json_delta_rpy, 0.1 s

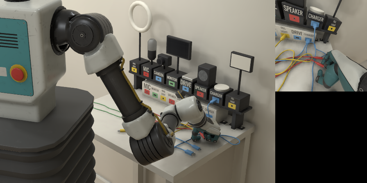R 415 -455 -4, 25 19 -95, 60 -80 0, 9, tips 17 30 106, 18 65 107, 6 43 74, -10 40 66, -21 39 60. Base. Camera -992 -571 809, 88 23 -41, 25 -97 1

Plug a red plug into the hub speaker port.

{"arm": {"position": {"x": -0.5, "y": 0.7, "z": 0.0}, "rotation": {"roll": 0.0, "pitch": 0.0, "yaw": -0.4}, "index": {"index_x": 0.0, "index_y": 0.1, "index_z": 1.1}}}
